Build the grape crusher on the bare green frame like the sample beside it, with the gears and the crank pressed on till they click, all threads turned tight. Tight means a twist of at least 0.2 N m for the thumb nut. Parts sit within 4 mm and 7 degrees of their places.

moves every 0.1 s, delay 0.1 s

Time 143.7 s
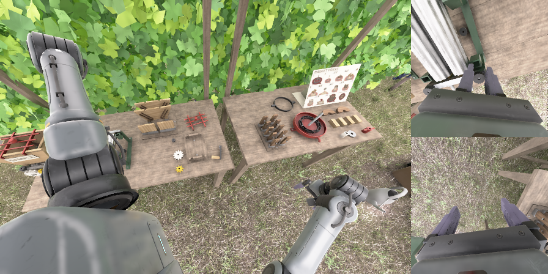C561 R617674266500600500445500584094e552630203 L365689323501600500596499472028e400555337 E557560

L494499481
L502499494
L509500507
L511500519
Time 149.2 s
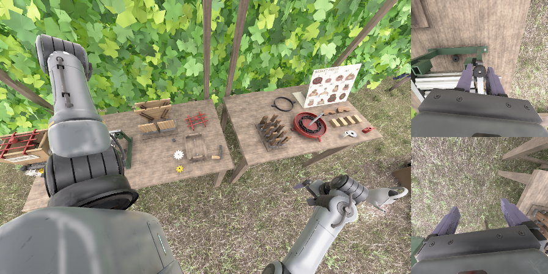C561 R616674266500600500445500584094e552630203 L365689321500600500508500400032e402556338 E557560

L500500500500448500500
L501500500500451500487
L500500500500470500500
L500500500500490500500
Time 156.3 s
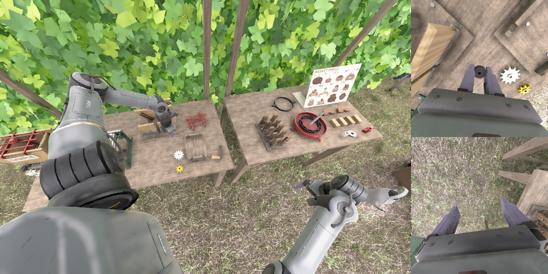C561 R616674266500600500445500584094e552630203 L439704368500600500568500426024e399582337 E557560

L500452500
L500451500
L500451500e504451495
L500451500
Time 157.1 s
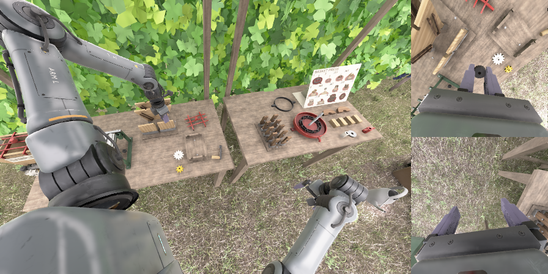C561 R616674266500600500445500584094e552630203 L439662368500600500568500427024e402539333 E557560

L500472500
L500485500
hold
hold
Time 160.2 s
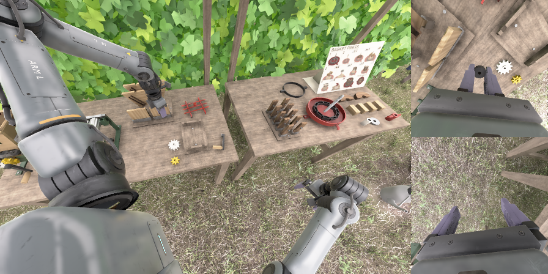C560 R615676268500600500446500584094e550632206 L440653373500600500567500425024e402531333 E557560

R500501500 L489499499500492500500
L476497498500484500500
L464495497500477500500
L457494496500473500500
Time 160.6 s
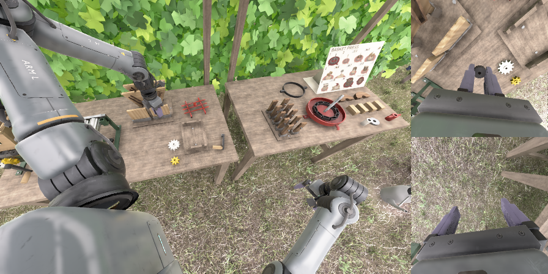C560 R615676268500600500446500584094e550632206 L434653372500600500575500434024e400530331 E557560

L454493496500471500500
L454493497500470500500
L454493497500470500500
L453494496500470501500
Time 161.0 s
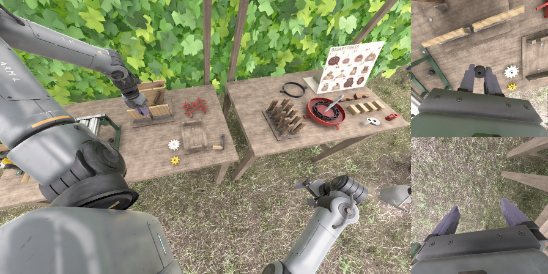C560 R615676268500600500446500584094e550632206 L413649371500600500597500478024e393525323 E557560

L453495496500470501500
L453495497500470500500
L453495497500470500500
L453496496500470501500
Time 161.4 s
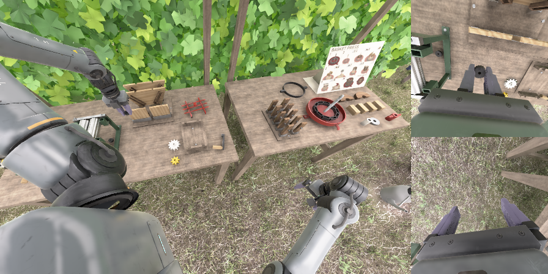C560 R615676268500600500446500584094e550632206 L392647369500600500597500523024e387523315 E557560

L454497496500470500500
L454497497500470500500
L453497497500470501500
L453497496500470501500
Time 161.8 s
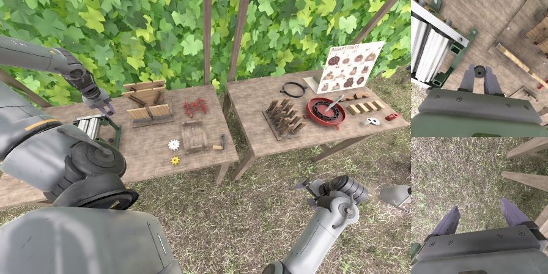C561 R615676268500600500446500584094e550632206 L374646368500600500580500560024e381525310 E557560

L453498496500470500500
L453499496500470500500
L453499497500470500500
L453499497500470501500
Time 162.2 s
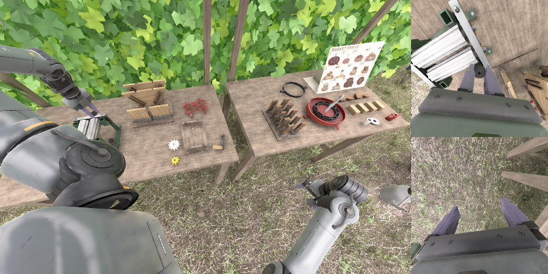C561 R615676268500600500446500584094e550632206 L353645366500600500545500589024e376530307 E557560

L453500496500470501500
L455501496500471500500
L460501497500474500500
L468502498500479501500
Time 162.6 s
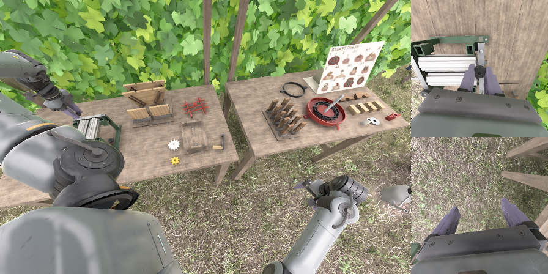C560 R615676268500600500446500584094e550632206 L330645365501600500495500600024e372538307 E557560

L481506499500488501500
L493509500
L499507500
L500503500500500500500
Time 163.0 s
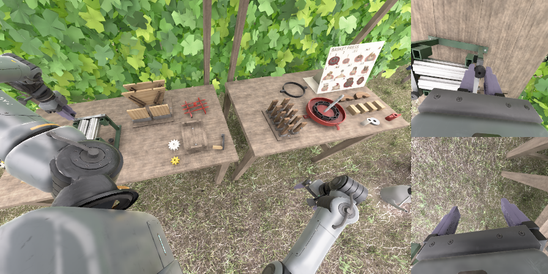C560 R615676268500600500446500584094e550632206 L323647364500600500480500598024e370544309 E557560

hold
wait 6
L500501500
L500503500
L500505500
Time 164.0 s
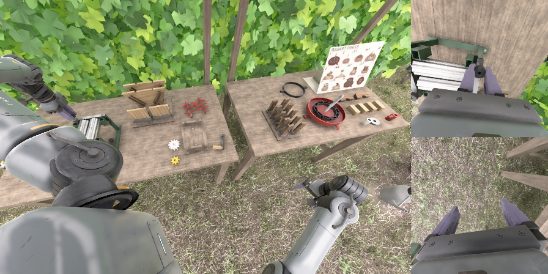C560 R615676268500600500446500584094e550632206 L323648364500600500480500598024e370545309 E557560

L500505500
L500505500
L500505500
L500504500
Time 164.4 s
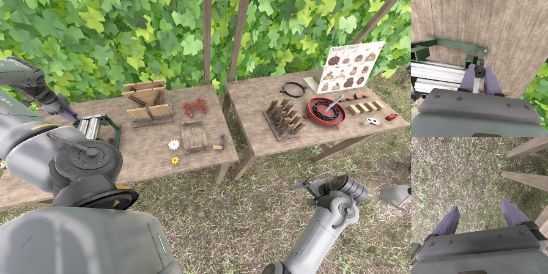C560 R615676268500600500446500584094e550632206 L323650364500600500480500598024e370546310 E557560

hold
hold
L500501500500524500505
L500500500500548500500
L499500500500557500500
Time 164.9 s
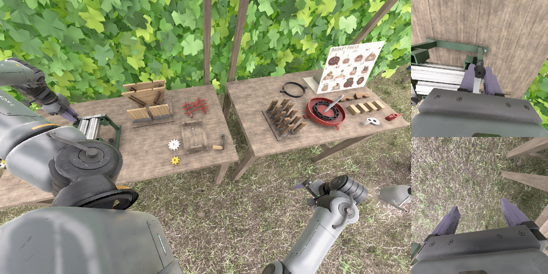C560 R615676268500600500446500584094e550632206 L323651364500600500494500600024e370546310 E557560

L499500500500557500500
L500500500500557500500
L500500500500557500500
L500500500500557500500
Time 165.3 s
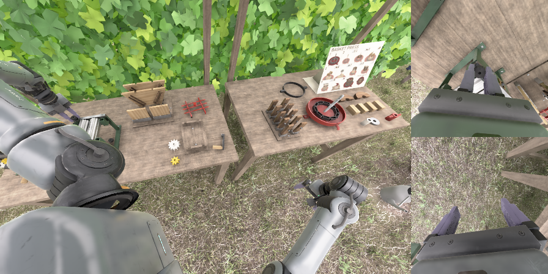C561 R615676268500600500446500584094e550632206 L323651364500600500572500569024e375541314 E557560

L500500500500557500500
L500500500500557500500
L500500500500557500500
L500500500500557500500
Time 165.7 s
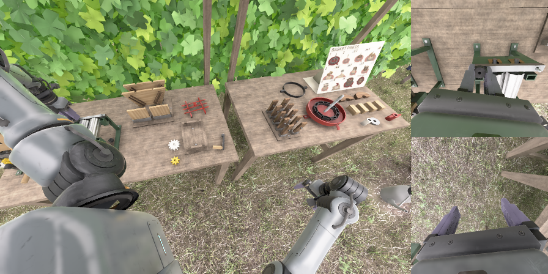C560 R615676268500600500446500584094e550632206 L323651364500600500600500490024e379540319 E557560

L500500500500552500510
L500500500500533500503
L501500501
L507500502
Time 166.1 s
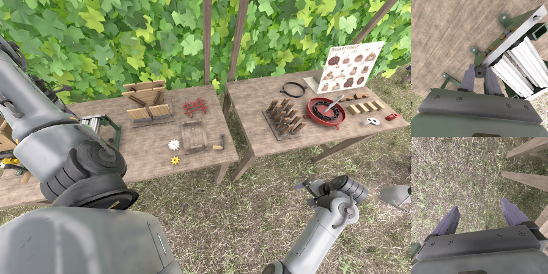C560 R615676268500600500446500584094e550632206 L323651364500600500569500427024e382541324 E557560

L513500505500500500500
L512500509
L510501510
L500501505
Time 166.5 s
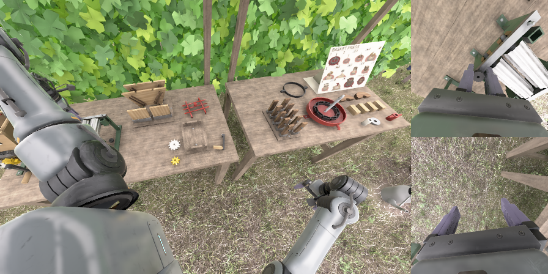C560 R615676268500600500446500584094e550632206 L326651366499600500567501426027e385540325 E557560

L488500499
L481499491
L477499484
L479499484
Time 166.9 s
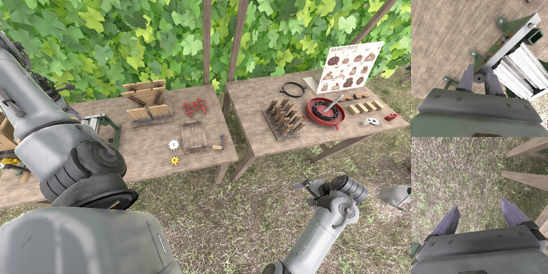C560 R615676268500600500446500584094e549632206 L324651366501600499568499426028e382543324 E557560

L487498487
L500498494
L512500501e505491501
L519501510e508492504
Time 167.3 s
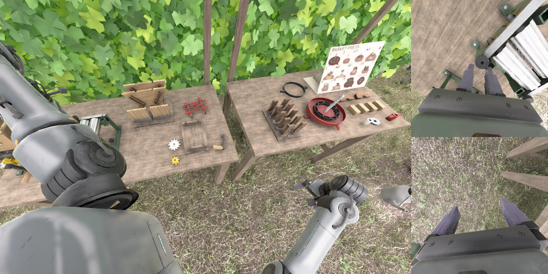C560 R615676268500600500446500584094e550632206 L320651360500600500568500426027e381542322 E557560

L523501517
L521501517
L512501513
L501501505
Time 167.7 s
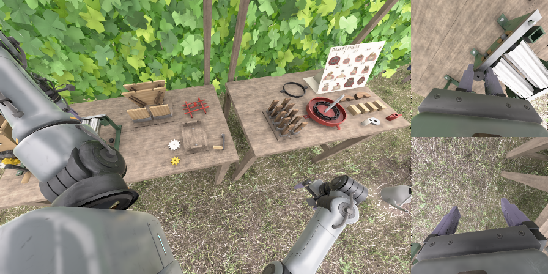C560 R615676268500600500446500584094e550632206 L326650366499600500568501426027e384540325 E557560

L488500498
L481500491
L477500485
L480499484
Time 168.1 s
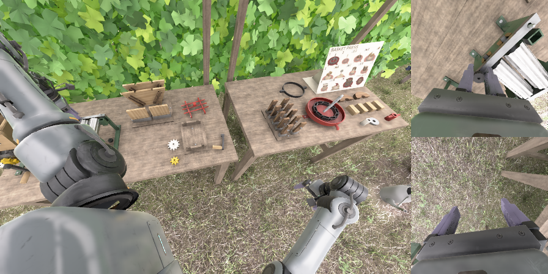C560 R615676268500600500446500584094e549632206 L325651366501600499568499426028e382542324 E557560

L487498487
L499498494
L512500501
L518501510
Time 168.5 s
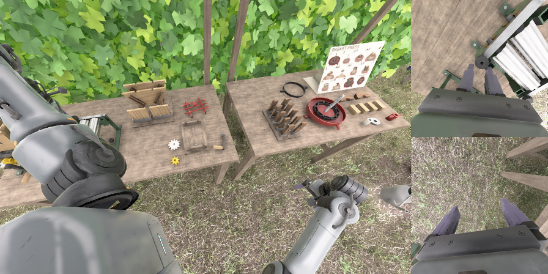C560 R615676268500600500446500584094e550632206 L320651360500600500568500426027e380542322 E557560

L523501517
L521502516
L513502513
L500502506
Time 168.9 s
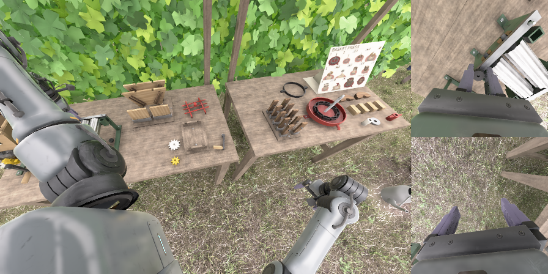C560 R615676268500600500446500584094e550632206 L326650366499600500568501426027e384540325 E557560

L488500499
L482499490
L478499484
L482499487
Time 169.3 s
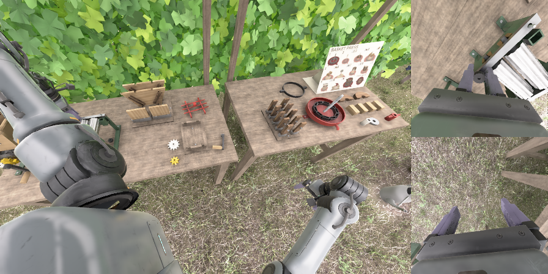C560 R615676268500600500446500584094e549632206 L325651367501600500568499426028e382542324 E557560

L492498492
L497498497
L500499499
hold
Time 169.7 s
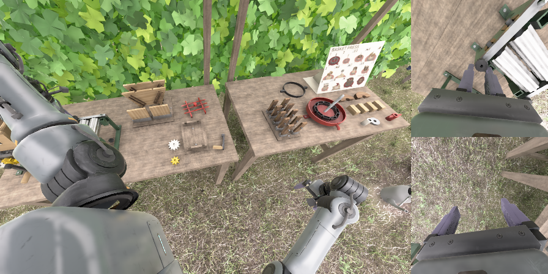C560 R615676268500600500446500584094e550632206 L320651362500600500568500426027e381542322 E557560

hold
L503501499
L508501499
L514501506
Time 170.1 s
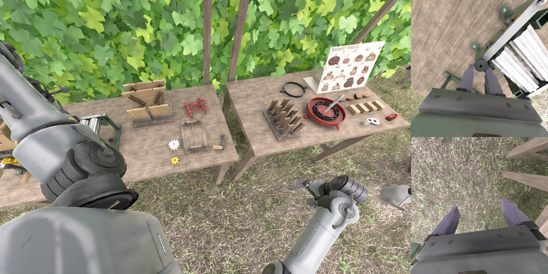C560 R615676268500600500446500584094e550632206 L321651361500600500568500426027e381542322 E557560

L521501514
L521502516
L513502513
L500502506
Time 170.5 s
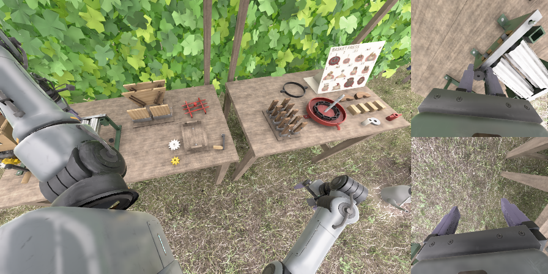C560 R615676268500600500446500584094e550632206 L326651366499600500568501426027e384540325 E557560

L488500499
L482499490
L477499484
L479499484
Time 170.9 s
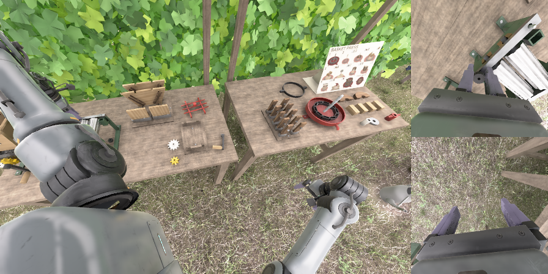C560 R615676268500600500446500584094e549632206 L324651366501600499568499426028e382542324 E557560

L487498487
L499498494
L512500501
L519501510
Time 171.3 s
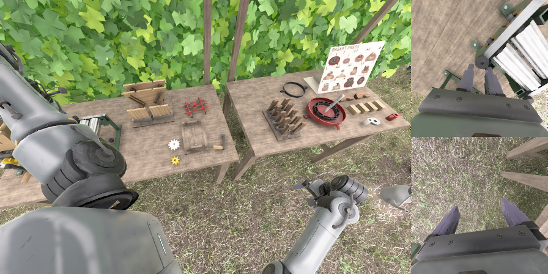C560 R615676268500600500446500584094e550632206 L319651360500600500568500426027e380542322 E557560

L523500517
L520500517
L512501513
L501501506
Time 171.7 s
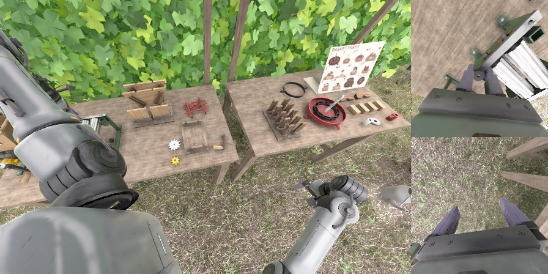C560 R615676268500600500446500584094e550632206 L326651366499600500568501426027e384540325 E557560

L488500498
L481500490
L477500484
L480499484
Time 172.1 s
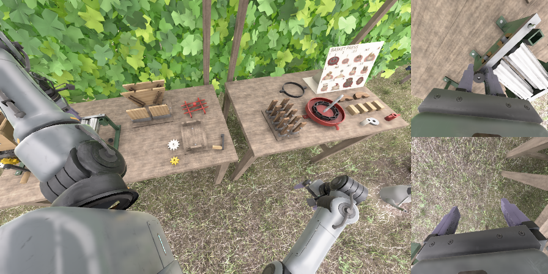C560 R615676268500600500446500584094e549632206 L325651367501600500568499426028e382543324 E557560

L487499487
L499498494
L512500501
L519501510
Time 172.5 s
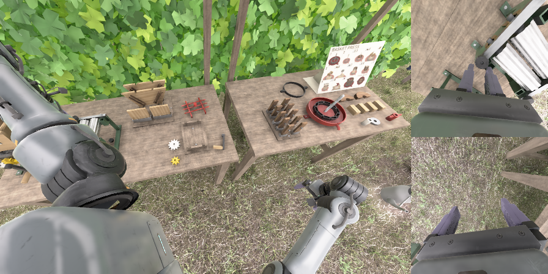C560 R615676268500600500446500584094e550632206 L320651360500600500568500426027e381542322 E557560

L523501517
L521501517
L513502513
L501502506
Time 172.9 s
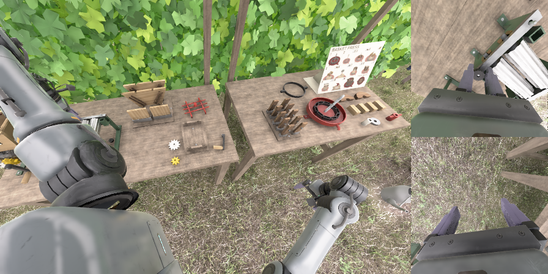C560 R615676268500600500446500584094e550632206 L325651365499600501568501427028e385540325 E557560

L488500498
L481499490
L477499484
L478499482
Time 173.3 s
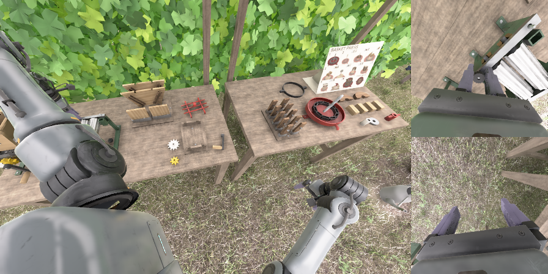C560 R615676268500600500446500584094e549632206 L324651366501600500568499426028e382543324 E557560

L482498482
L498499492
L512500502
L514501508
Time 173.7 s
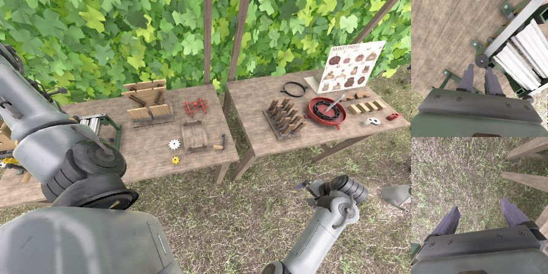C561 R615676268500600500446500584094e550632206 L319651360500600500568500427027e381542322 E557560

L513501512
L512501513
L509501510501501498492
hold
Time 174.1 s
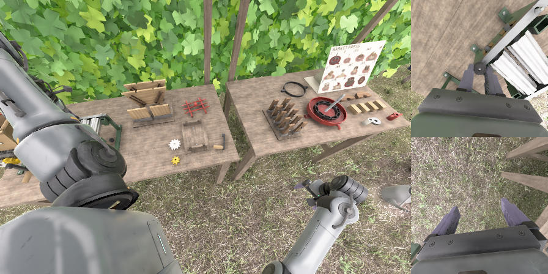C561 R615676268500600500446500584094e550632206 L323651363499600500568501427027e383541324 E557560

L498500500
hold
hold
hold
